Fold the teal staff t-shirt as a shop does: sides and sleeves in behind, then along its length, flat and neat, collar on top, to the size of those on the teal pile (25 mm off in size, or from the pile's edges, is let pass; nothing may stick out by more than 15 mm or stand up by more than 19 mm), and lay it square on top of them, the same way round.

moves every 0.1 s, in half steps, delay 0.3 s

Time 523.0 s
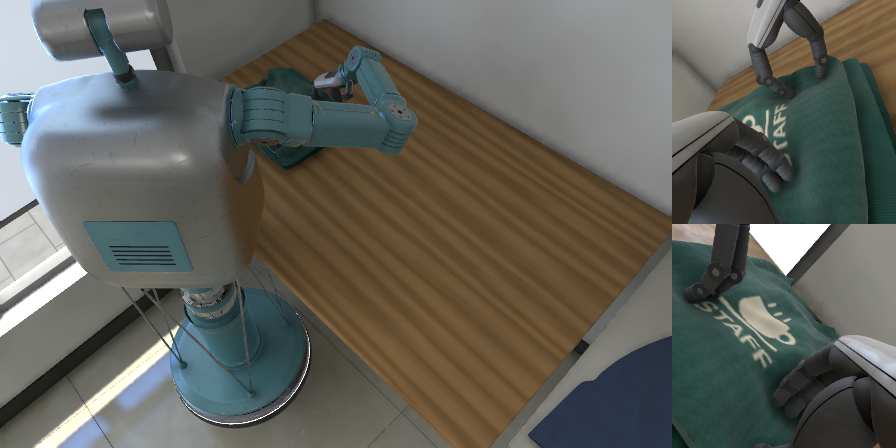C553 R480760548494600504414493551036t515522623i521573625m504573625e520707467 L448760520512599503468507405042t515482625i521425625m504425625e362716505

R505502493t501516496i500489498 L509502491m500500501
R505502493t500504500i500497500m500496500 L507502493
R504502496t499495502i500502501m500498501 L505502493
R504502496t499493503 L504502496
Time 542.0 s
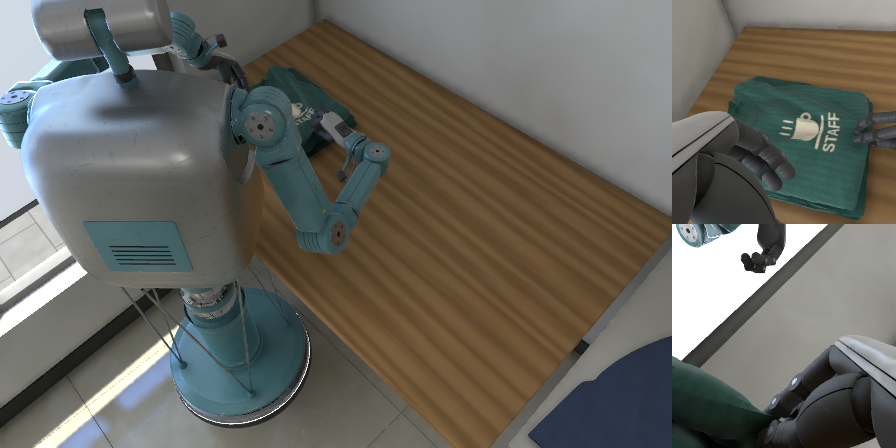C553 R473754521442553562464415539000t515536626i522552626m503551626e480742422 L431713508536586464489466407044t515483624i522424625m504424625e344686522

R507498491
R507498491
R507498493
hold
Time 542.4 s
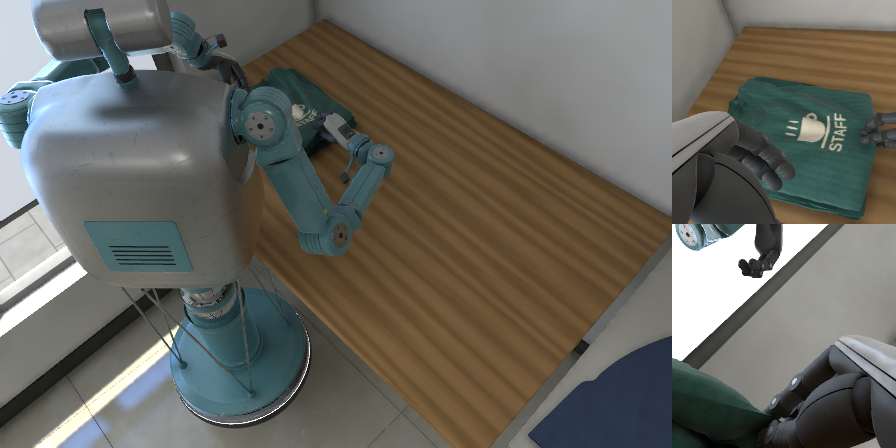C553 R475753519442553562464415539000t515536626i522552626m503551626e482741421 L431713508536586464489466407044t515483624i522424625m504424625e344686522

hold
hold
hold
hold
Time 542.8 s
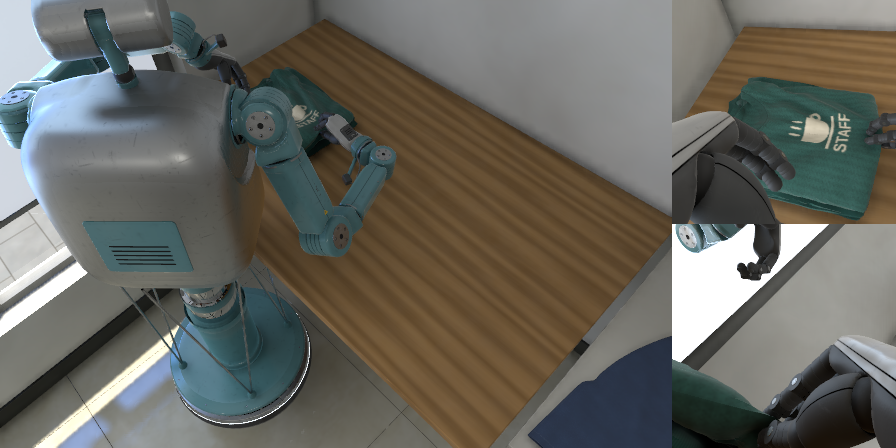C553 R476753518442553562464415539000t515536626i522552626m503551626e482741420 L431713508536586464489466407044t515483624i522424625m504424625e344686522

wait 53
R502500498
R504502496498500498500
R505504493
R506502495498500498500
R504502496498500498500
R504502496498500496500
R504506496498500496500
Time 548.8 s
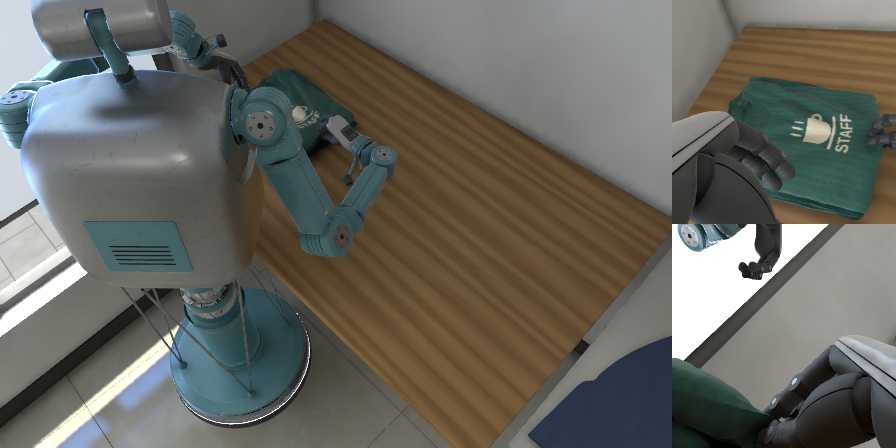C553 R477754517443555561463416540000t515536626i522552626m503551626e483740420 L431713508536586464489466407044t515483624i522424625m504424625e344686522

R502508498496500496500
R500510500496500496500
R500508500496500496500
R500508500495500494500
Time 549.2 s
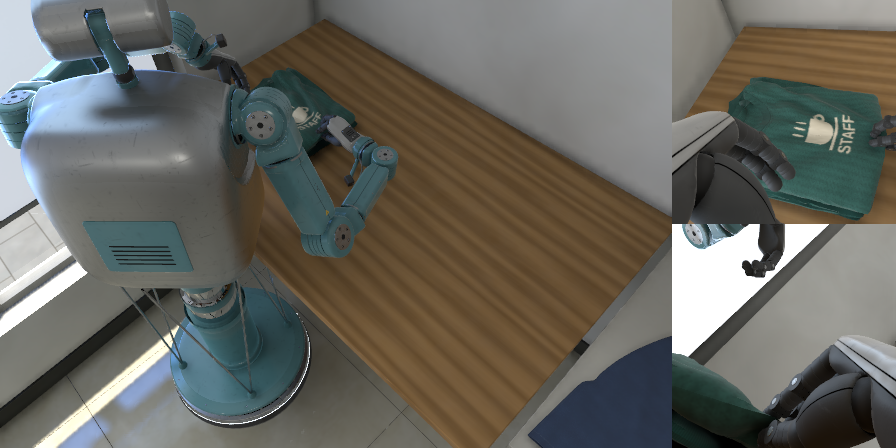C553 R477755517444557560461418542000t515536626i522552626m503551626e483740419 L431713508536586464489466407044t515483624i522424625m504424625e344686522

R500508500495500494500
R500506500
R500502500498502500500
hold
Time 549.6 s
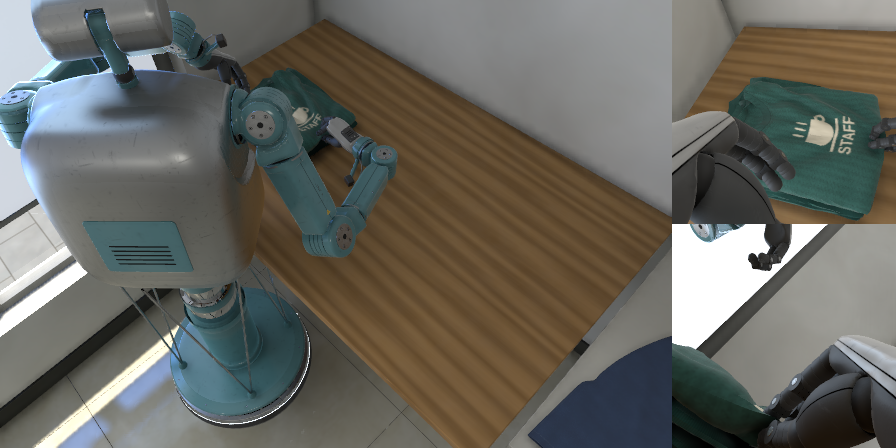C553 R477757517446561558458421544000t515536626i522552626m503551626e484739419 L431713508536586464489466407044t515483624i522424625m504424625e344686522

hold
hold
R500500500t504536484i497479490m502492495
R498498502498500498500t502517493i499497498m501504498
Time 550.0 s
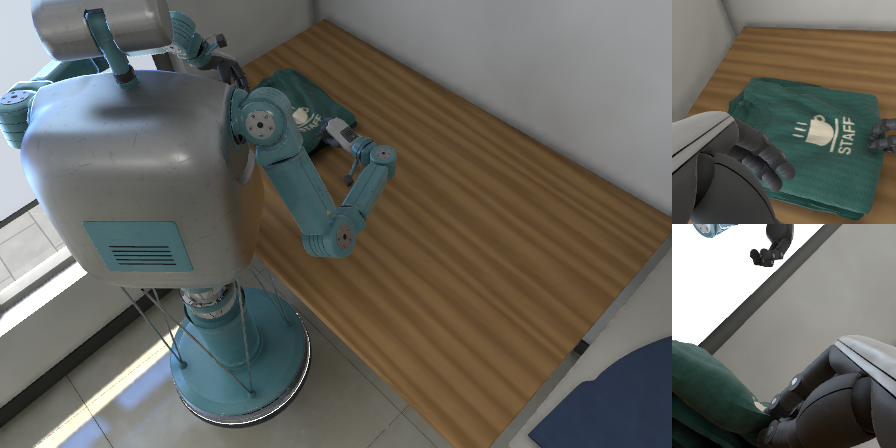C553 R477757517447562558458421545000t515536626i522552626m503551626e484739418 L431713508536586464489466407044t515483624i522424625m504424625e344686522

R496496504t500492498i499515500m501518500
R496496504498500496500t500480498i499523499m501521500
R496496502498500496500t500476499i499524498m501520500
R498496502t500483500i500515499
R498496502498500498500t500494500i500505500
R496496504498500498500
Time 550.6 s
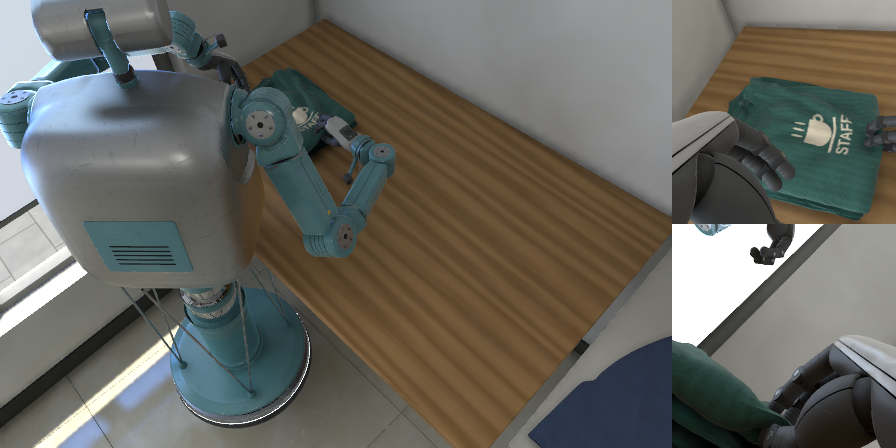C553 R477756518448564557457423547034t515523624i521572626m504571625e485739418 L431713508536586464489466407044t515483624i522424625m504424625e344686522

R496496504496500498500t500501500i500498500
R496496504i500499500
R496498502498500498500
R498498502498500496500
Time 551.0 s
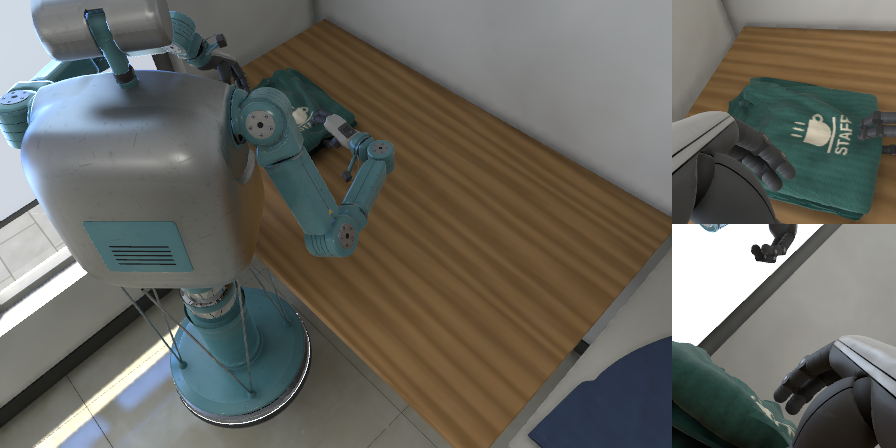C553 R476756518449565556456424548046t515516624i521577625m504577625e486739418 L431713508536586464489466407044t515483624i522424625m504424625e344686522

R504498496
R511498487498498496500
R514500483496500496500
R517500484496500496500
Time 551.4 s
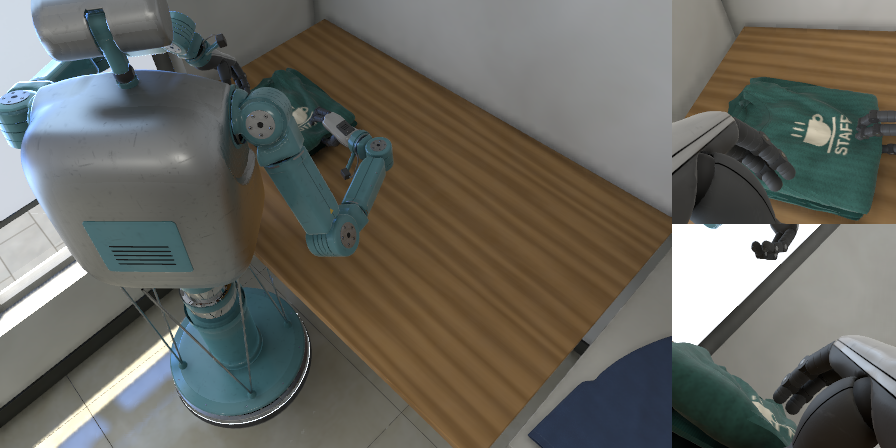C553 R476755518450567554454426549045t515517624i521577625m504577625e487738418 L431713508536586464489466407044t515483624i522424625m504424625e344686522

R517500484496500498500
R515500485496500498500
R514500483498500496500
R515496485495500494500
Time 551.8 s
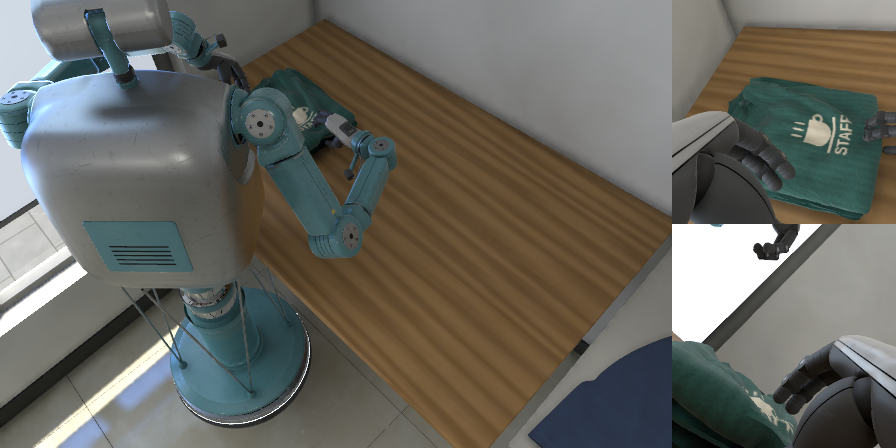C553 R479755515451570553452428551045t515517624i521577625m504577625e488736415 L431713508536586464489466407044t515483624i522424625m504424625e344686522

R514482495491500491500
R515468505487500487500
R513462509485500485500
R513460509485500485500e557462505
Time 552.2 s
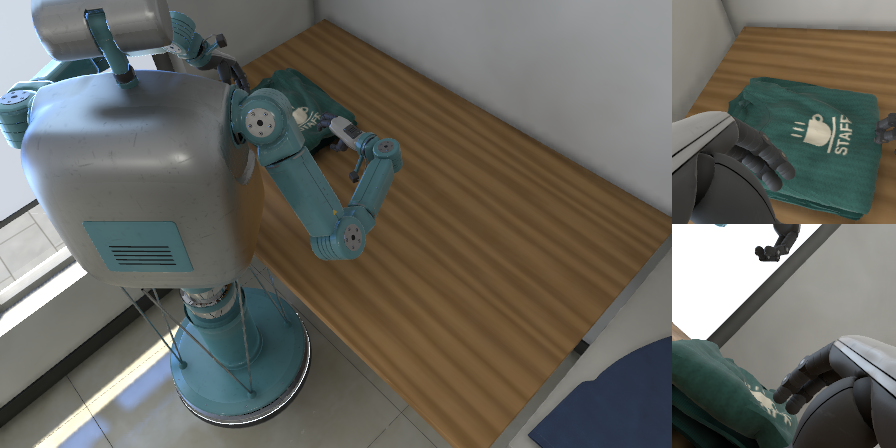C553 R482755512453573550451431553045t515517624i521577625m504577625e491734413 L431713508536586464489466407044t515483624i522424625m504424625e344686522

R513460511485500485500e557460507
R511462511485500485500
R510468515487498487500
R506472520489496489500
